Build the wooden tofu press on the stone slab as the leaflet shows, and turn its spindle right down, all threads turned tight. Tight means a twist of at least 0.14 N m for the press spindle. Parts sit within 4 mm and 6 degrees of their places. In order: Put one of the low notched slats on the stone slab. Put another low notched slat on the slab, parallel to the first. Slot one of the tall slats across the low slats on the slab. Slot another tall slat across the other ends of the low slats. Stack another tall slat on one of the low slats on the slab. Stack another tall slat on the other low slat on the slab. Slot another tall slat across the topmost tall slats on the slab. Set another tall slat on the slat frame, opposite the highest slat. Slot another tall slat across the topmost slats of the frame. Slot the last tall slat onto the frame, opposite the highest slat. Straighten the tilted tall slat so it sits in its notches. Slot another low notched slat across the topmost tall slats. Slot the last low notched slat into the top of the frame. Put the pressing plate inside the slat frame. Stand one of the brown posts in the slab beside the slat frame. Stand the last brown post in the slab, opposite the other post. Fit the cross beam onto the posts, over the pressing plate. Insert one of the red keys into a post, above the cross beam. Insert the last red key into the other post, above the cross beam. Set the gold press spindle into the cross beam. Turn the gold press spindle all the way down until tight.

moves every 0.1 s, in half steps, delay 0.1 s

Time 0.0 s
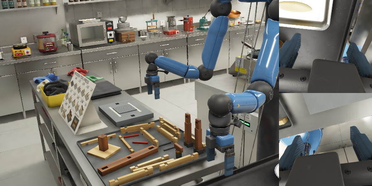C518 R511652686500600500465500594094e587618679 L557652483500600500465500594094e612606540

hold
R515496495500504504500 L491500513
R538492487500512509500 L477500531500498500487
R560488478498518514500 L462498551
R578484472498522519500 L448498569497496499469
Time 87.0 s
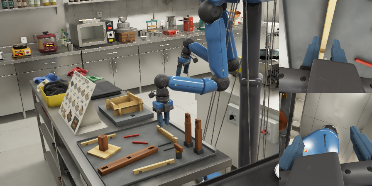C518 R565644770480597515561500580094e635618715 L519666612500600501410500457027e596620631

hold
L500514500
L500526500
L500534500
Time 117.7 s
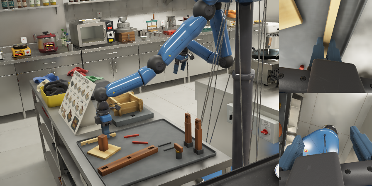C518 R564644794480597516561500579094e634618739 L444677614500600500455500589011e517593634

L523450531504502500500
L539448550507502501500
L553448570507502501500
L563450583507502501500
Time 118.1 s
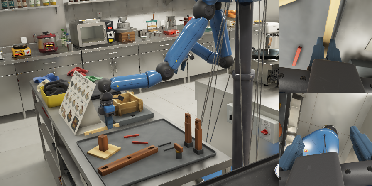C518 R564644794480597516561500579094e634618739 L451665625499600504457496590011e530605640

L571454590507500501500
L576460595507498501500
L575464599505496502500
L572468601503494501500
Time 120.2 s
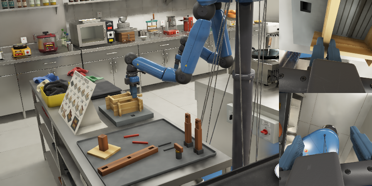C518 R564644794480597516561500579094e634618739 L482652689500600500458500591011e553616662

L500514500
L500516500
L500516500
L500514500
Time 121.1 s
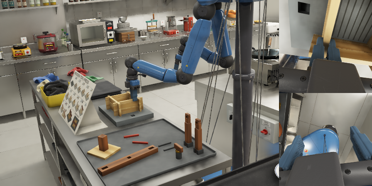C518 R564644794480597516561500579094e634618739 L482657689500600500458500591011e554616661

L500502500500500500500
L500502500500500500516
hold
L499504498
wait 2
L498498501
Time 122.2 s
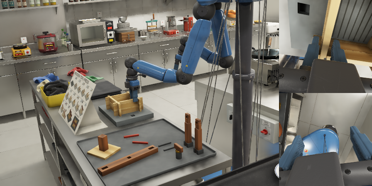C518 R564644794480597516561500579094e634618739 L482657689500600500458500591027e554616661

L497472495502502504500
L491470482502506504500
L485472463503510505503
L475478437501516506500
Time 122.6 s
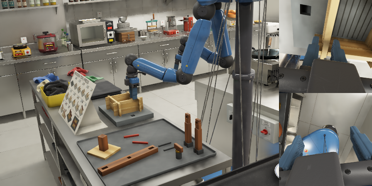C518 R564644794480597516561500579094e634618739 L480651686498600501461498592027e554616660

L467488416500524504506
L461494399500530504500
L458496387499532503504
L457494381496532500500
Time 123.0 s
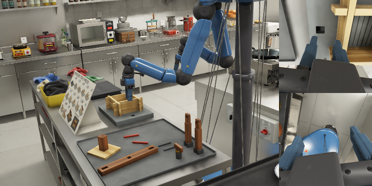C518 R564644794480597515561500579094e634618739 L473649666494600503480496598037e550616654

L459492380496534500504
L459490380497534499500
L459488380497534499504
L461488379495534498500
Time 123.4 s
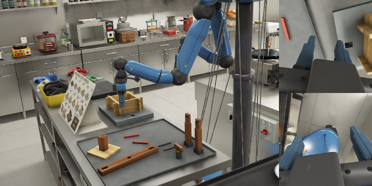C518 R564644794480597515561500579094e634618739 L463647640496600503505497600045e540611646

L461488379495534498500
L459486380496534497500
L459486380496532497500
L459486380497532499500
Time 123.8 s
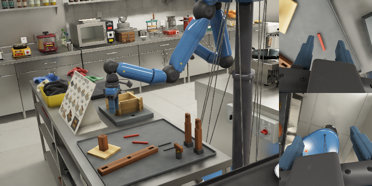C518 R564644794480597515561500579094e634618739 L455644613498600502531499595045e529602634

L461486384497532499503
L466488394497530499500
L470488408497526499500
L476490430497520499500
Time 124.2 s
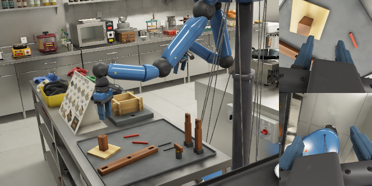C518 R564644794480597516561500579094e634618739 L447642588500600501552499585045e518588621

L482494451497514499500
L491496476
L497496495498502501500
hold
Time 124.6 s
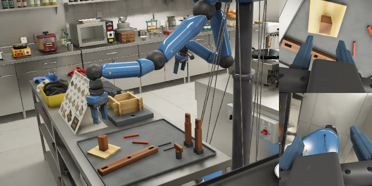C518 R564644794480597516561500579094e634618739 L444641579501600500560499580048e514582617

hold
L500500500
hold
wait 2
R500504500 L500504500
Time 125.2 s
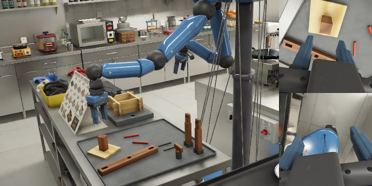C518 R564644794480597516561500579094e634618739 L444641579500600500560500580048e514582617

R500518500e500518500 L500516500e500518500
R500534500e500536500 L500532500e500536500
R500542500e500544500 L500544500e500544500
R500542500e500542500 L498544501e500542500
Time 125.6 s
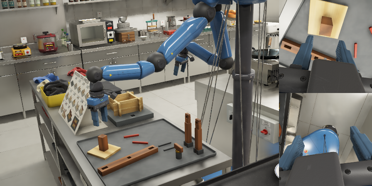C518 R564650794480597516561500579094e634624739 L444646579500600500560500580048e514588617

R500538500e500542500 L500538500e500542500
R500526500e498532501 L500524500e500532500
L502508499
hold
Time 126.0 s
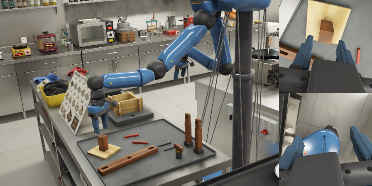C518 R563657794480597516561500579094e634630739 L444653579500600500560500580048e514594617

hold
hold
hold
L501512502
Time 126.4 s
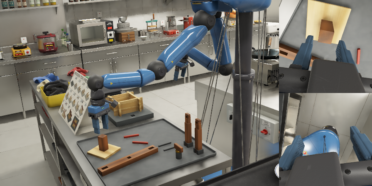C518 R564657794480597516561500579094e634630739 L444653579500600500560500580048e514594617

L501522502
L501528502
L500532500500502500500
L500532500
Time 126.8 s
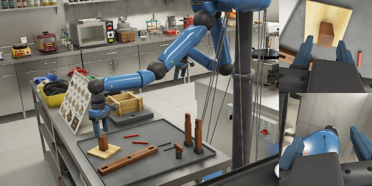C518 R564657794480597516561500579094e634630739 L444659579501600500560500580048e514594617

L500530500
L500526500
L500520500501500502460
L500510500501500502460
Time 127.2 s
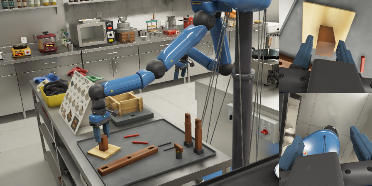C518 R564657794480597516561500579094e634630739 L444665579500600500561500580048e513593616

L502504499500500500460
hold
L501498502500500500460
L501498502500500500468
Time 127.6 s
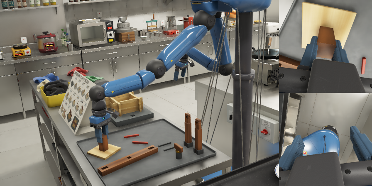C518 R564657794480597516561500579094e634630739 L444666579500600500561500580031e514593616

L500496500
L500486500
L500476500
L500472500
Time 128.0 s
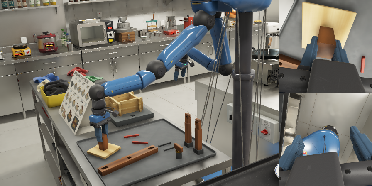C518 R563657794480597516561500579094e634630739 L444663579500600500561500580031e514594617

L500470500
L500480500
hold
hold
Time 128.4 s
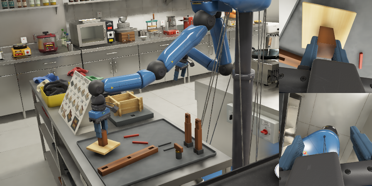C518 R564657794480597516561500579094e634630739 L444659579500600500561500580031e514594617

R501498502 L500498500
R501490502e500490500 L500490500e501494502
R500476500e502476499 L501474502e501478502
R502462499e500462500 L503460501e501466502
R502452499e496460502 L502450499e501460502
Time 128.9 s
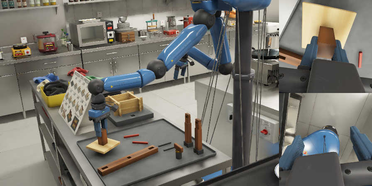C518 R563653794480597516561500579094e633626739 L444656580500600500561500580031e514590617

R501452502e496460502 L502450499e500460500
R501456502e498460501 L500454500e500460500
R500460500e500460500 L500460500e501462502
R500462500e502460499 L500462500e500462500
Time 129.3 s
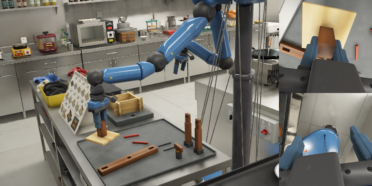C518 R564643794480597516561500579094e633617740 L444645579500600500561500580031e515581617

R500462500e502460499 L500460500e500460500
R502464499e504458498 L500462500e500460500
R502476499e505462496 L501474502e500464500
Re503480496 Le500482500
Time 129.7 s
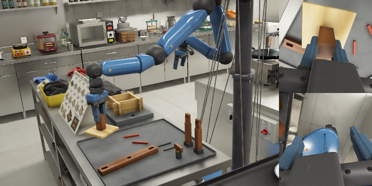C518 R564635794480597516561500579094e634608739 L444637579500600500561500580031e514572617

L500498500
hold
hold
hold
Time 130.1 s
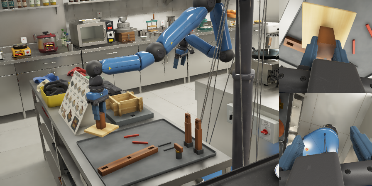C518 R564635794480597516561500579094e634608739 L444637579500600500561500580031e514572617

L515496522498502501500
L529496548499506503500
L544498574502508504500
L554494592502510504500
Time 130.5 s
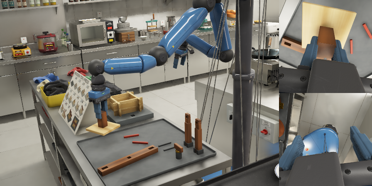C518 R564634794480597516561500579094e634608739 L448637586499600500563501578031e522584624

L559496607502514504500
L559496616502514504500
L556496619502514504500
L552496624502514504500
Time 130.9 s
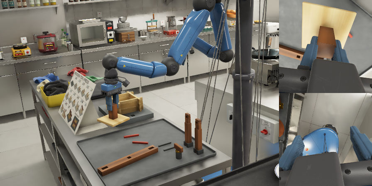C518 R564634794480597516561500579094e634608739 L460636610495600501570503571031e538599637

L543498625502514504500
L536498629503516505500
L528496630503516505500
L520494632502514504500
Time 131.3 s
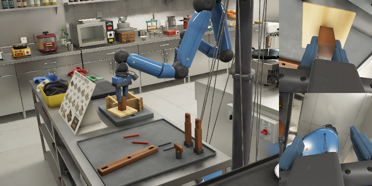C518 R564634794480597516561500579094e634608739 L469635638491600502577506563031e549605648

L510494634501514502500
L501494634501516502500
L492494634500516500500
L486492630498516496500
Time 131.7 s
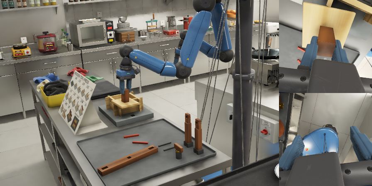C518 R564634794480597516561500579094e634608739 L471634667489599503584507554031e550605657

L483490623499514494500
L481490610498512492500
L482498588498510492500
L488506563498508492500
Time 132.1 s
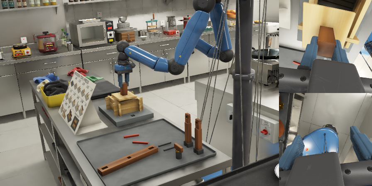C518 R564635794480597516561500579094e634608739 L467632692495600501589504545031e540600667

L494514538498506492500
L498518519497504495500
L501512506
hold
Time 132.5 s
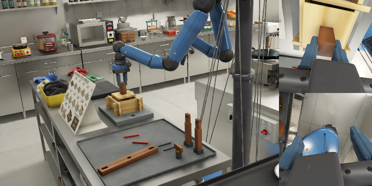C518 R564635794480597516561500579094e634608739 L466636699500600500591500542031e537598670

hold
L500498500
hold
L500498500503500501500
L499498498
